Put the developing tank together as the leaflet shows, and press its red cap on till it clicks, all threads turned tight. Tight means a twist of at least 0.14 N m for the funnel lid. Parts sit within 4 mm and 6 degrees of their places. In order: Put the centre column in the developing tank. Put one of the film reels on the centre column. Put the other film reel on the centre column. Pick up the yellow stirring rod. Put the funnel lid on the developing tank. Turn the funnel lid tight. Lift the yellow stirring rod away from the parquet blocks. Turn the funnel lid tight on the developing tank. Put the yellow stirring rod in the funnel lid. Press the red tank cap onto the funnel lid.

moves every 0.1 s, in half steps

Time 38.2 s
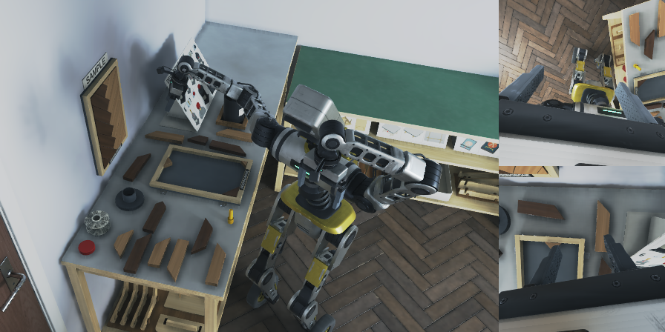C544 R435821672462593498494500600065e521799663 L567750481500600500425500566110e633724478

R490508475507484502500 L485524510500506500497e491510482
R478516446515468503500 L471548521501514502492e483516472
R468524421522454503500 L457570529501520502500
R463528409525446503500 L451580534501524504495
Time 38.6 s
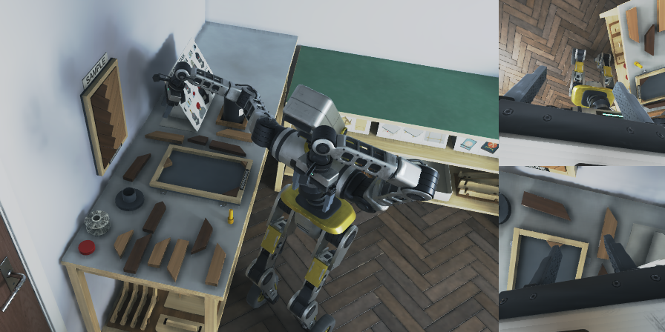C544 R431824662461592499474490596065e520800662 L562759484499600501431499572102e630726474

R461530406527442502500 L446586538501526504500e465506485
R461528403528442503500e463492491 L446586538501526504495e458504490
R461528403528442503500e458490490 L445586536498526504500e451506490
R461530403528442503500e453486486 L446588538499526506495e444508491
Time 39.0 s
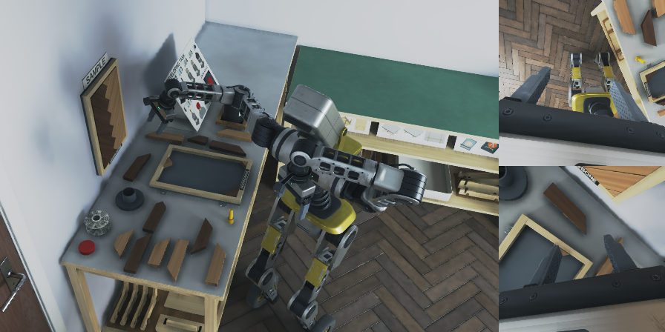C544 R423831642459591501437471573065e512798661 L550777492497600500446498584092e621727471

R461530403528442500500e445480482 L446588538501524504500e438508493
R461528403528442500500e441478478 L445586536501524504495e432512495
R461528403530442502500e436478471 L445586536500526503500e426516497
R463530405530442502500 L446586538498526504495e424518501
